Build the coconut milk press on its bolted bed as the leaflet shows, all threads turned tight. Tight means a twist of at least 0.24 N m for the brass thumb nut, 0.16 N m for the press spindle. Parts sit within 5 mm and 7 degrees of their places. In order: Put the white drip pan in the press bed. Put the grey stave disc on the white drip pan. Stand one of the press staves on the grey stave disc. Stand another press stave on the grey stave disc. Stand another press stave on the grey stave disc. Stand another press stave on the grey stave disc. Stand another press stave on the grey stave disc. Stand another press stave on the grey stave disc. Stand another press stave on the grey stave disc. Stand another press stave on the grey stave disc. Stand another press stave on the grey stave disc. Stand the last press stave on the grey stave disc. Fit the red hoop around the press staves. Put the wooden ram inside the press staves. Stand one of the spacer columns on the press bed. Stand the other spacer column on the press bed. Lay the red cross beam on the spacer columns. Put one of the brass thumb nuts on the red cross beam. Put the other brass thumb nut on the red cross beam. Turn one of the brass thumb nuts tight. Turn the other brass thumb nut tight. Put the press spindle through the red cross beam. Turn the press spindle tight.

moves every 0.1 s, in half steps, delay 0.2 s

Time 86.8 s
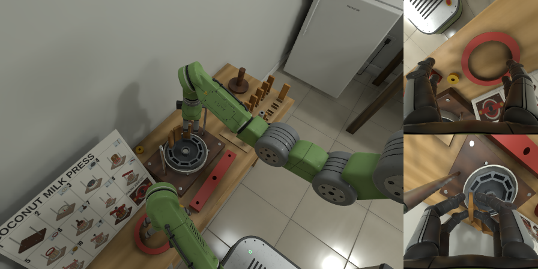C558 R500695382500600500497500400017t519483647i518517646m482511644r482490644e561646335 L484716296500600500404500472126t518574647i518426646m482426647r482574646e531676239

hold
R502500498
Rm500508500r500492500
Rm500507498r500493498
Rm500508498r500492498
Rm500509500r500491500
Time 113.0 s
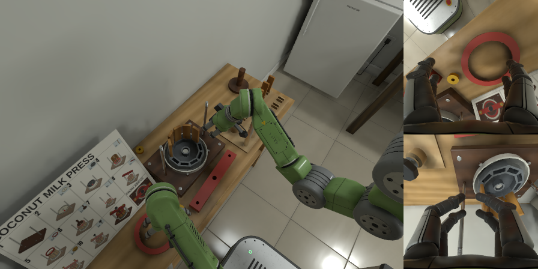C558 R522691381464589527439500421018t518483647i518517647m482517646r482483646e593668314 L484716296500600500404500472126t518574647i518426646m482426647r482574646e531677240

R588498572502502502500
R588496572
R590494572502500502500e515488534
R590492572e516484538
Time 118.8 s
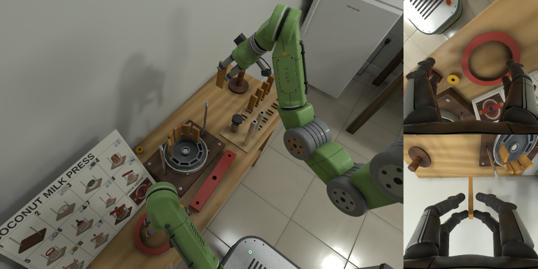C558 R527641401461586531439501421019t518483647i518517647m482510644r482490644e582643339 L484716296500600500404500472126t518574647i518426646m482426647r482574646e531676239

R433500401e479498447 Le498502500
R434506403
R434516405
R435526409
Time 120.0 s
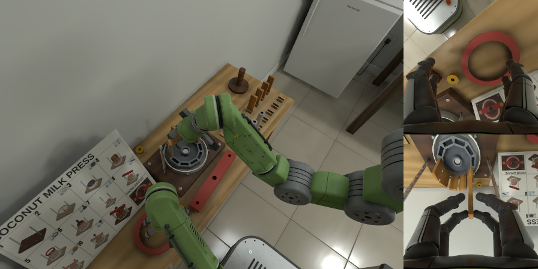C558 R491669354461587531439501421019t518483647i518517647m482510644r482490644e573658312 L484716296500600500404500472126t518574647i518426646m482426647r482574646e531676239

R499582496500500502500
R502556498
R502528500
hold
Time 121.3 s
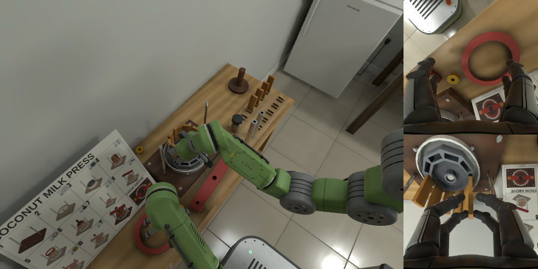C558 R490690353461586531439501421019t518483647i518517647m482510644r482490644e580669309 L484716296500600500404500472126t518574647i518426646m482426647r482574646e531676239

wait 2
R502498500500502500500
R502500500
R502504498
R502508498
R502510500
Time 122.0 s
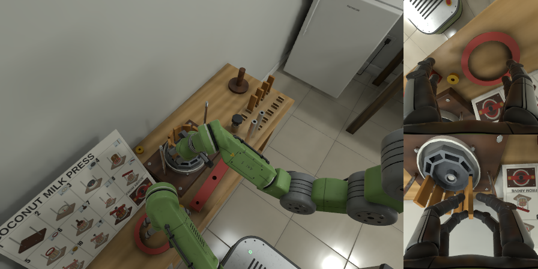C558 R490690353461587531438501421019t518483647i518517647m482510644r482490644e580669309 L484716296500600500404500472126t518574647i518426646m482426647r482574646e531676239

R502510500
R502510500
R502510498
R502510498
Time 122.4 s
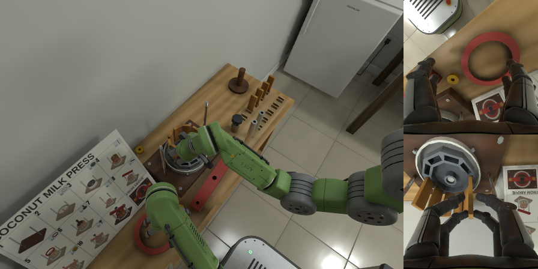C558 R490692353461587531438501421019t518483647i518517647m482510644r482490644e580670309 L484716296500600500404500472126t518574647i518426646m482426647r482574646e531676239

R502510500
R502510500
R502512500
R502512498
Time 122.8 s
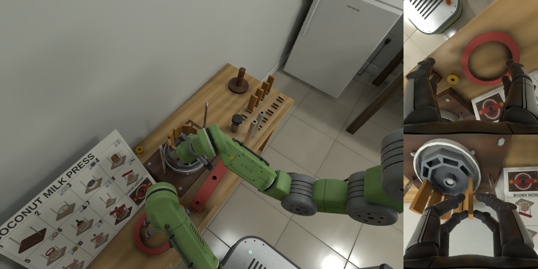C558 R490695353461587531438501421019t518483647i518517647m482510644r482490644e581671308 L484716296500600500404500472126t518574647i518426646m482426647r482574646e531676239

R502510498
R502508498
hold
R502500500
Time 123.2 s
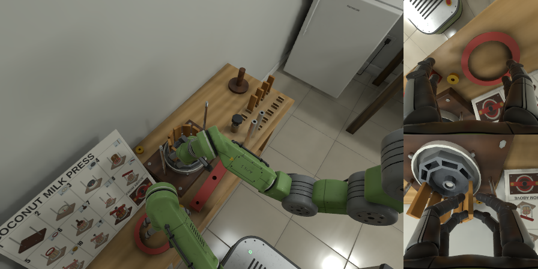C558 R490697353461587531438501421019t518483647i518517647m482510644r482490644e582671308 L484716296500600500404500472126t518574647i518426646m482426647r482574646e531676239

hold
hold
Rm500508499r500492499
hold
Rm500508498r500492498
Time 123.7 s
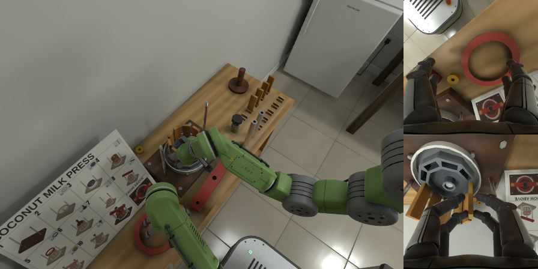C558 R490698353461586531438501421019t518483647i518517647m482510644r482490644e582672308 L484716296500600500404500472126t518574647i518426646m482426647r482574646e531676239

Rm500509501r500491501
Rm500504503r500496503
Rm500500503r500500503
Rm500498503r500502503
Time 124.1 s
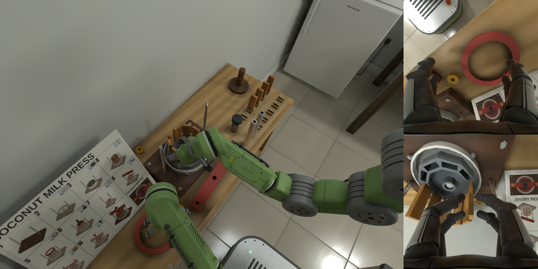C558 R490698353461587531438501421019t518483647i518517647m482520643r482480643e582672308 L484716296500600500404500472126t518574647i518426646m482426647r482574646e531676239

hold
hold
hold
R506476499m500498500r500502500
R513456502498500498500m500497500r500503500
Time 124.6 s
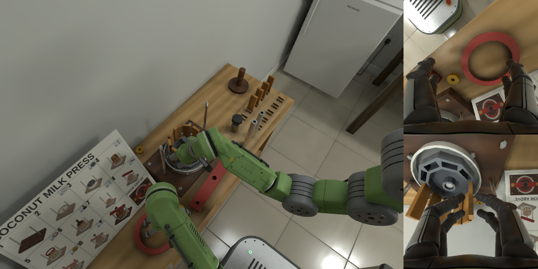C558 R490698353461587531438501421019t518483647i518517647m482520647r482480646e582672308 L484716296500600500404500472126t518574647i518426646m482426647r482574646e531676239

R541448512494500493500r500502500
R571454529489500488500m500499500
R591466545487500484500
R596480560484500481500
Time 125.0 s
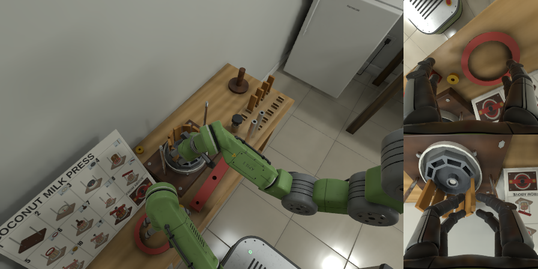C558 R494691354463588530438500421019t518483647i518517647m482517647r482483646e582670309 L484716296500600500404500472126t518574647i518426646m482426647r482574646e531676239

R593490569483500479500
R590494574483500477500
R589496578483500479500
R590498580486500482500
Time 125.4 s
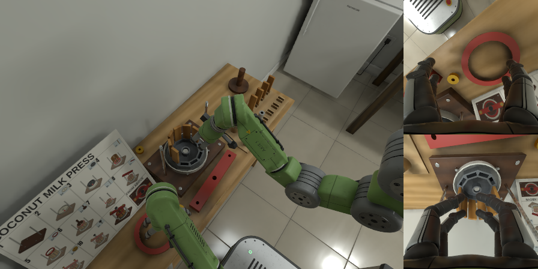C558 R512687365473594520439499421019t518483647i518517647m482517647r482483646e585665314 L484716296500600500404500472126t518574647i518426646m482426647r482574646e531676239

R588502580491500487500
R586502581496500493500
R584504583499502496500
R584506583
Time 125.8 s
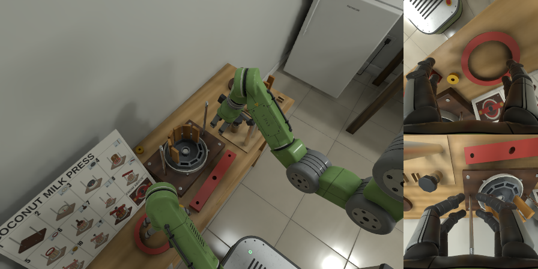C558 R530687381484598511439499421019t518483647i518517647m482517647r482483646e586659323 L484716296500600500404500472126t518574647i518426646m482426647r482574646e531676239

R582508581
R580510582e518486541 Le498502502
R578514584
R578516584
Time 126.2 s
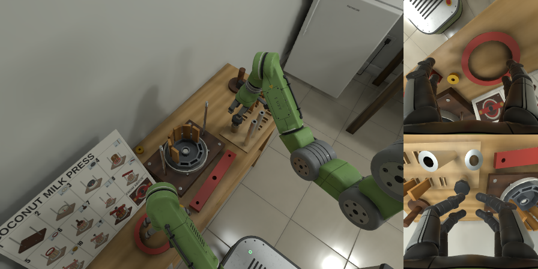C558 R547688399486598510439499421019t518483647i518517647m482517647r482483646e590657331 L484716296500600500404500472126t518574647i518426646m482426647r482574646e531676239

R576522583
R573530577
R557542560
R538548539
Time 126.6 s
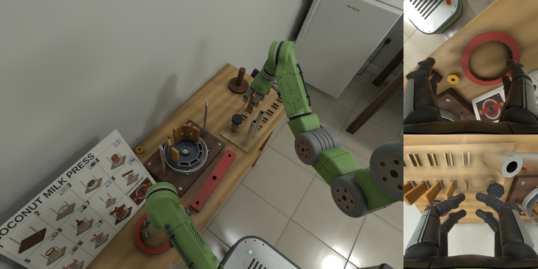C558 R563692417486599509439499421019t518483647i518517647m482517647r482483646e594654341 L484716296500600500404500472126t518574647i518426646m482426647r482574646e531676239

R518544517
R505534503
R499518496
R499506496
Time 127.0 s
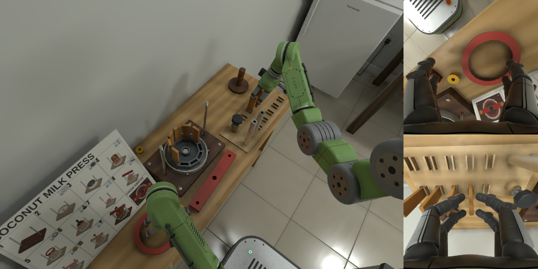C558 R572701427486599509439499421019t518483647i518517647m482517647r482483646e597655347 L484716296500600500404500472126t518574647i518426646m482426647r482574646e531676239

hold
hold
hold
hold
R499496496
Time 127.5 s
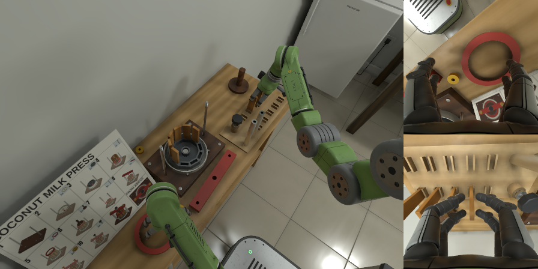C558 R572704427486598510438499421019t518483647i518517647m482517647r482483646e597657346 L484716296500600500404500472126t518574647i518426646m482426647r482574646e531676239

R497496496
hold
R499498496
hold
hold
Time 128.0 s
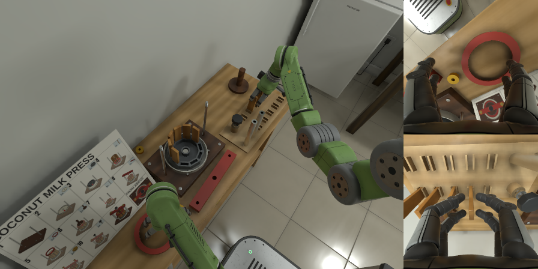C558 R572704427486598510438500421019t518483647i518517647m482517647r482483646e597657346 L484716296500600500404500472126t518574647i518426646m482426647r482574646e531676239

Rm500484494r500516494
Rm500483493r500517493
Rm500484493r500516493
Rm500484492r500516492
hold
